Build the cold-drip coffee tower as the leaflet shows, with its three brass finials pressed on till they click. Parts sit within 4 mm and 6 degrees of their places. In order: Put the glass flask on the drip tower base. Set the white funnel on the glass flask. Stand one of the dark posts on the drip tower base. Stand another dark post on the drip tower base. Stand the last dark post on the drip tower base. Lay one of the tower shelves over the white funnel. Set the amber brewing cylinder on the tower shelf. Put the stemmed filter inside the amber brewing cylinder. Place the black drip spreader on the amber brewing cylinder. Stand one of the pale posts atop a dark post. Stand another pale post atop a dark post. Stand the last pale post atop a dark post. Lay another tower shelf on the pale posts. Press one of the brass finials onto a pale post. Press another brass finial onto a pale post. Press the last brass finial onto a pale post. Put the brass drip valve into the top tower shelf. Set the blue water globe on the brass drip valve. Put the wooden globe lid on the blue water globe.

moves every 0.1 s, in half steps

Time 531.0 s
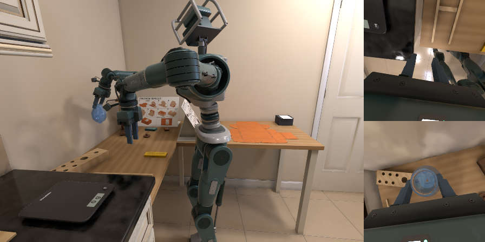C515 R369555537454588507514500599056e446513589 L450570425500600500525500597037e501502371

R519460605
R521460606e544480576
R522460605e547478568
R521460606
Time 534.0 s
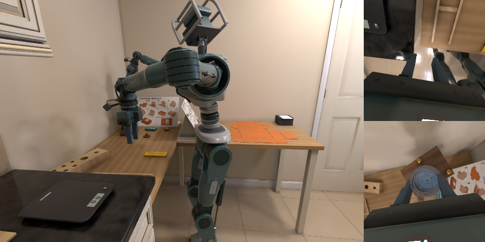C515 R390524643453588507514500599056e483506627 L450570425500600500525500597037e501502371

R483506502501500498500
R468514504e469490484
R461518504500500497500
R468512504501500498500
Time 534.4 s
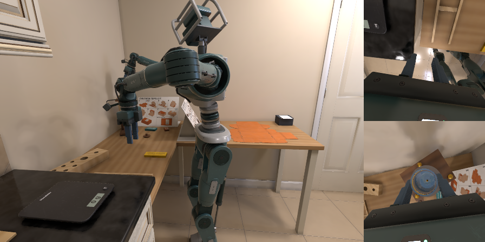C515 R384527644455589507514500599056e478504624 L450570425500600500525500597037e501502371

R482506503
hold
hold
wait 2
R500500500
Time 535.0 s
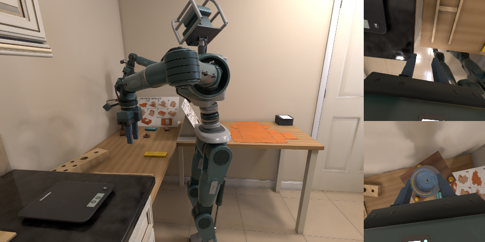C515 R382528645455589508514499599056e476504623 L450570425500600500525500597037e501502371

R500504500
R498506499
R498508499
R500510500
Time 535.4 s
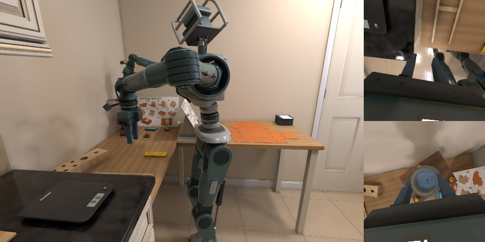C515 R382529644455589508514499599056e476504623 L450570425500600500525500597037e501502371

R502510501
R502510501
R501510498
R501510498
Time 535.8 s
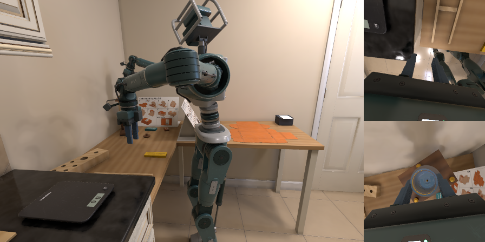C515 R382532645455589508514499599056e477505623 L450570425500600500525500597037e501502371

R500508500
R500508500
hold
hold
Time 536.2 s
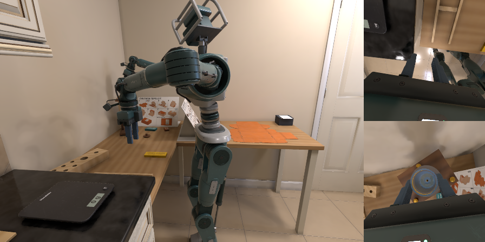C515 R382533645454589508514499599056e477506624 L450570425500600500525500597037e501501371

hold
R500500500500500500500
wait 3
R500500500500500500526
hold
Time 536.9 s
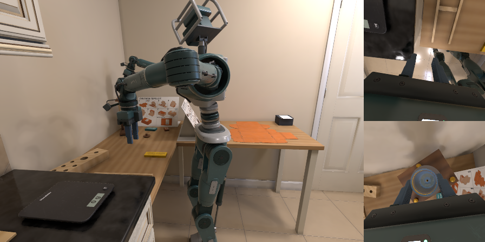C515 R382533645454589508514499599061e477506624 L450570425500600500525500597037e501502371

hold
hold
hold
hold
hold
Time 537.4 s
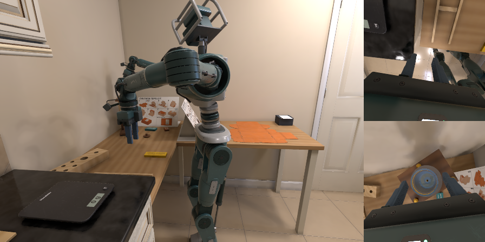C515 R382533645454589508514499599082e477506624 L450570425500600500525500597037e501502371

R500484500
R501462498500500497493
R510440488499496494500
R526432475499490489500
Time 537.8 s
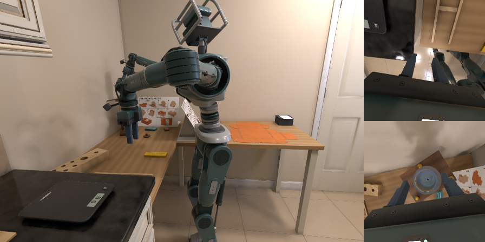C515 R383526644456590507513499599075e475503622 L450570425500600500525500597037e501502371

R551462454498486483493
R571506437500484479500
R580540432499482476493
R580552432499480476500
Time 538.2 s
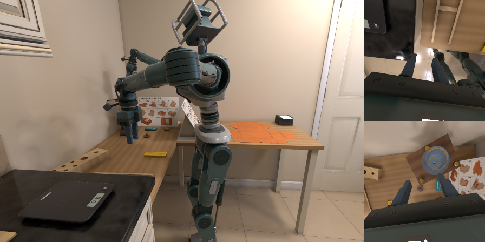C515 R396524632468595502502498600061e481504626 L450570425500600500525500597037e501502371

R579556430499480476493
R580558429501480474500
R578564435501482474493
R574570439501482474500
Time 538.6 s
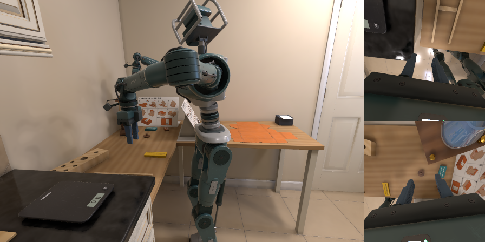C515 R412535618484599500488498599047e490507630 L450570425500600500525500597037e501502371

R565582447503480474493
R554592454503480474500
R542602465505480475496
R531606479505482475500
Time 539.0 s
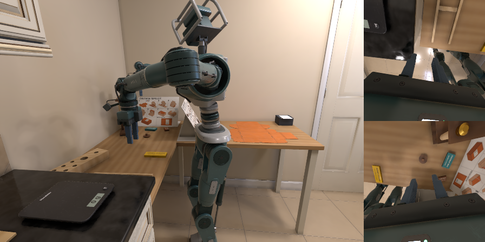C515 R423554609502600502474499597036e493510631 L450570425500600500525500597037e501502371

R519610490506482477500
R508610496506482477500e469514490
R504610501508480478500
R503608503509480479500
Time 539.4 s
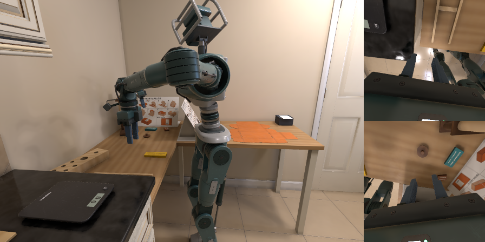C515 R426576607518598508461500592036e487514629 L450570425500600500525500597037e501501371

R505612504509482479500
R503610503509482479500
R502608504511482481500
R502608504513482482500
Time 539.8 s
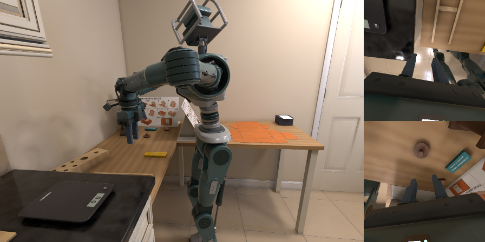C515 R427600608531593518449500586036e476522622 L450570425500600500525500597037e501501371

R503600503511482483500
R503588503510484485500
R500568503
R499550502
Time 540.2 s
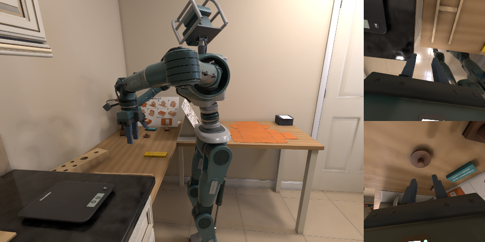C515 R428618609538588528440501580036e468531614 L450570425500600500525500597037e501501371

R500528500500500500500
hold
R500500500
hold
R500500500
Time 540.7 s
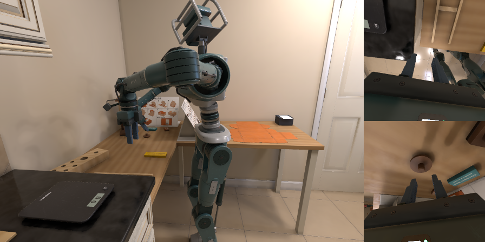C515 R428622609538588528440501580036e467533613 L450570425500600500525500597037e501501371

hold
R501508498
R501528496502500501500
R501544496
R500544497500498503500
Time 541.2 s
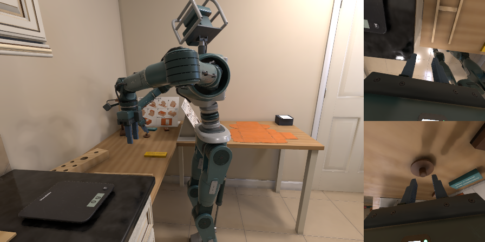C515 R428627608538588529440500580036e466535611 L450570425500600500525500597037e501501371

R500532500
R498516499
hold
R500500500
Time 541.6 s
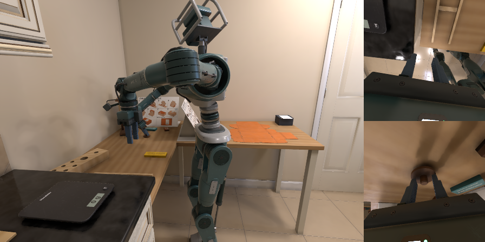C515 R428631608537588529440499580036e466538609 L450570425500600500525500597037e501501371

R500500500500500500464
hold
hold
hold
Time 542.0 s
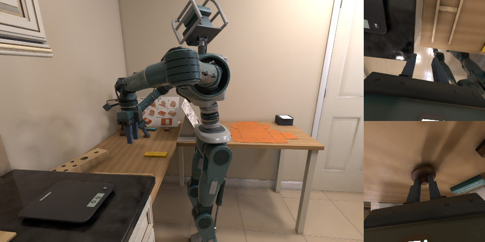C515 R428631608537588529439499580017e466538609 L450570425500600500525500597037e501501371

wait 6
R502500501
hold
hold
hold
R500476500
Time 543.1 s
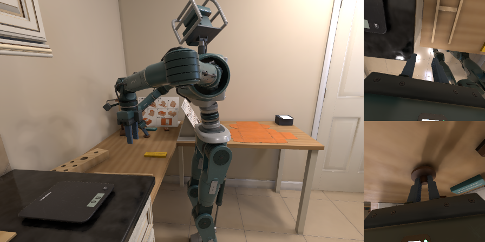C515 R428631608537588529439499580016e466537609 L450570425500600500525500597037e501501371

R500448500e508466522
R499418502500492500500e514452533
R500400503500482500500e519446537
R499390504501474498500
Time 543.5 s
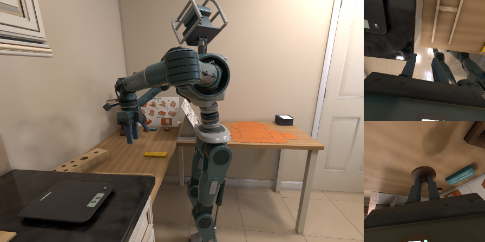C515 R428616608535589531435499576016e469529616 L450570425500600500525500597037e501501371

R499386504500472497500
R499386502500472497500
R499386502500472500500
R497386503500472500500
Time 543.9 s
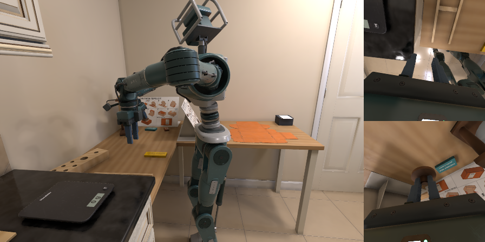C515 R428592609528589537421499561016e475519622 L450570425500600500525500597037e501501371

R499388504501472498500
R497388503501472498500
R499388502501472498500
R497386503500472500500
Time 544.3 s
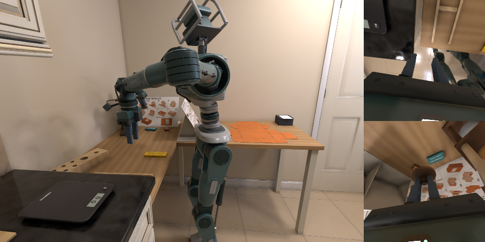C515 R427569609520588542410499543016e480512625 L450570425500600500525500597037e501501371

R499388504500472500500e515468507 Le499500502
R499398507501474498500e513456506 Le499500502
R498406509501476498500e512446502
R495406519500476500500e517438501
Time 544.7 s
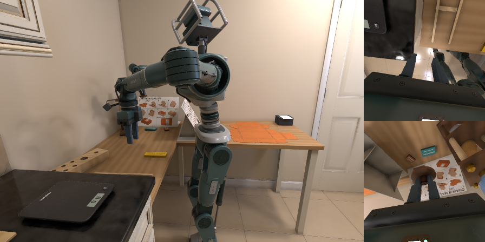C515 R427547611512588546403500525016e483504627 L450570425500600500525500597037e501501371

R490402531500474500500e524438502
R474406544500472500500e517448498
R452418554500472500500e501464493
R432434563500472500500e487472487
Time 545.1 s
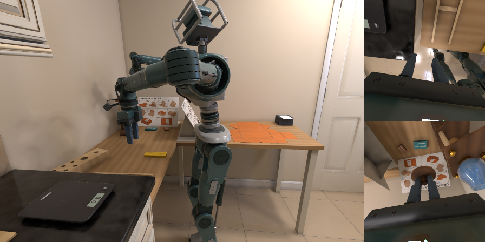C515 R421528619503588546400500506016e486493626 L451569425500600500525500597037e501501371

R419450565502470501500
R412458568502470501500
R411462566502470501500
R408464566500470503500
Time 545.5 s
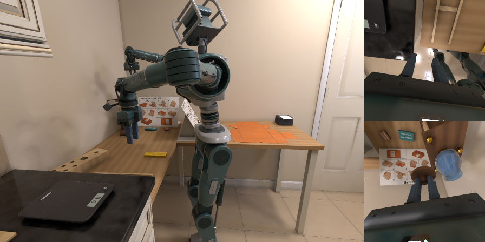C515 R404519633494589546401501486016e479488621 L450570425500600500525500597037e501501371

R406470565500470503500
R412480562502472501500
R420494555502476501500
R436512543503482503500
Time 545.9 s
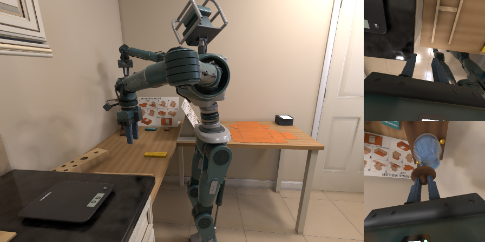C515 R387514646485589544406501467016e467485611 L450570425500600500525500597037e501501371

R460528526
R480528512
R493516505
hold
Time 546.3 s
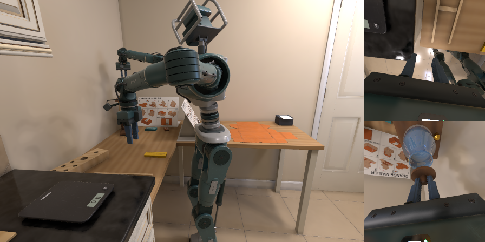C515 R381518650483588544407500463016e462487607 L450570425500600500525500597037e501501371

hold
hold
R501504496
R502506491
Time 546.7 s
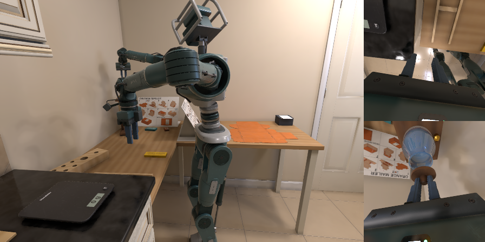C515 R381519649483588544407500463016e462487607 L450570425500600500525500597037e501501371

R503506490
R505506491
R502506491498500499500
R502506491
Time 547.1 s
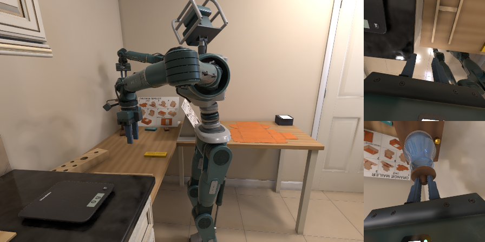C515 R382520647483588544407500463016e464488609 L450570425500600500525500597037e501501371

R502506488
R503506490
R504506493
R502508494
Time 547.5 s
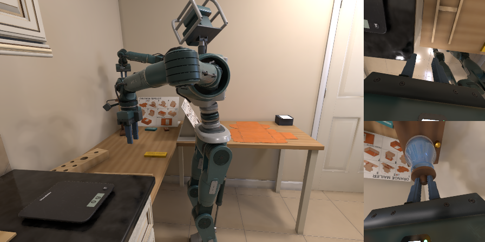C515 R383522646483588544407500464016e465488610 L450570425500600500525500597037e501501371

R501510496
R498510499
R500512500
R500512500
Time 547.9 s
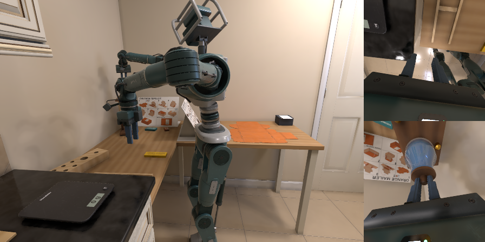C515 R383524645483588544407500463016e465489611 L450570425500600500525500597037e501501371

R500512500
R500510500
R500508500
hold
R499502502
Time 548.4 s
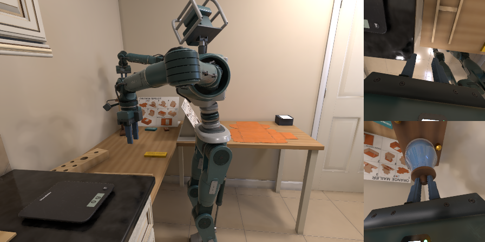C515 R383525645483588544407501463016e465490612 L451570425500600500525500597037e501501371

hold
hold
hold
hold
hold
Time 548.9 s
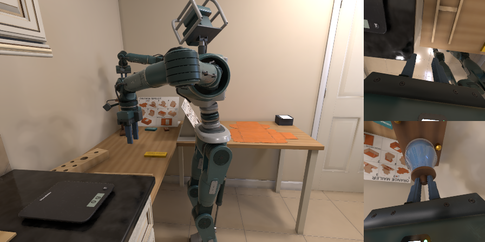C515 R383525645483588544407501463016e465490612 L450570425500600500525500597037e501501371

R500502500500500500520
hold
hold
hold
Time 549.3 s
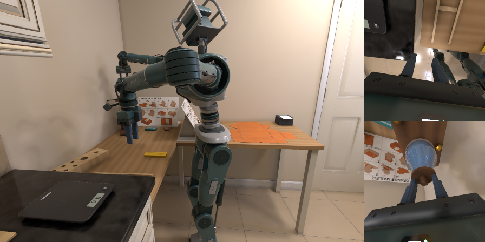C515 R383525645483588544407501463036e465490612 L450570425500600500525500597037e501501371

R500496500
R500478500
R501454498500500500508
R511432483
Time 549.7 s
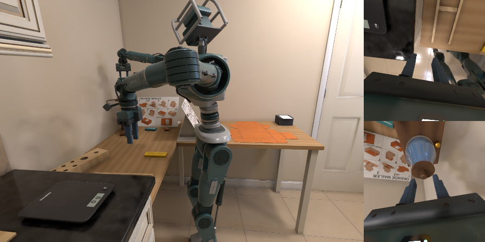C515 R383519645483588544407501464043e465488610 L450570425500600500525500597037e501501371

R522422464
R538436438
R553462421
R555484418
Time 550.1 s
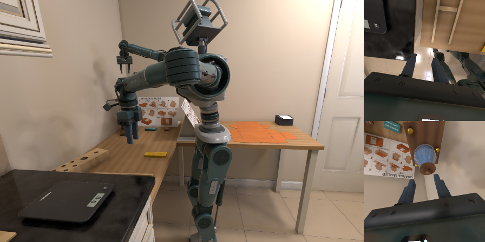C515 R391508631483588544407500463044e471483613 L450570425500600500525500597037e501501371

R549496426
R536502441
R527502455
R516502477
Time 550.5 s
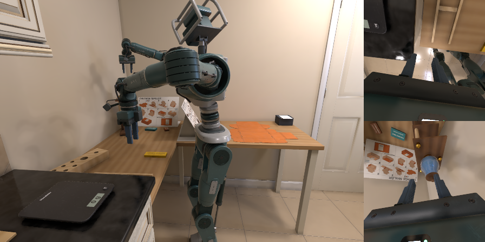C515 R398507620483588544407500463044e475484617 L450570425500600500525500597037e501501371

R506502492
hold
hold
hold
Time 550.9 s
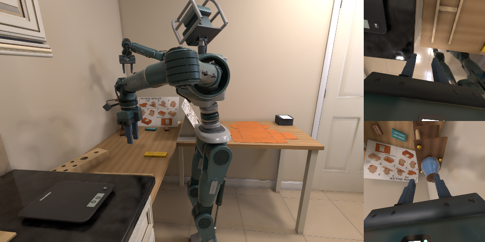C515 R399507620483588544407500464044e476484618 L450570425500600500525500597037e501501371

hold
hold
hold
hold
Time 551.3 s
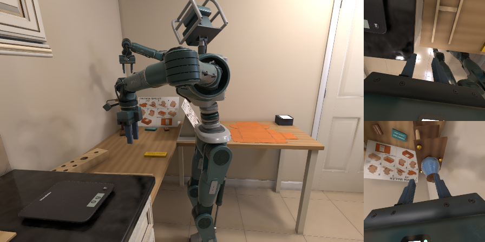C515 R399507620483588544407500464044e476484617 L450570425500600500525500597037e501501371

hold
hold
hold
hold
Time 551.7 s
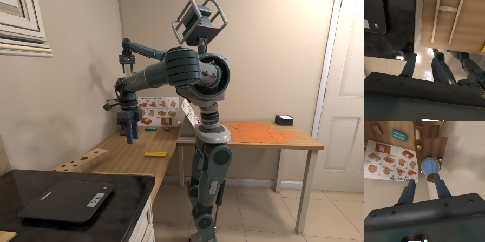C515 R399507620483588544407500464044e476484617 L450570425500600500525500597037e501501371

done
